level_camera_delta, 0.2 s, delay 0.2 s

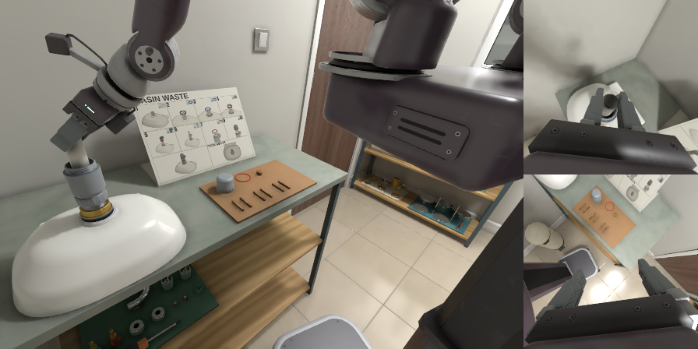R 340 40 687, -42 90 10, -9 -15 98, 94. L -330 177 399, -77 64 -1, -2 -1 100, 27. Camera 458, 3 50 86, 100 -6 0

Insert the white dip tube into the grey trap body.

R500500500 L500510500500500500490
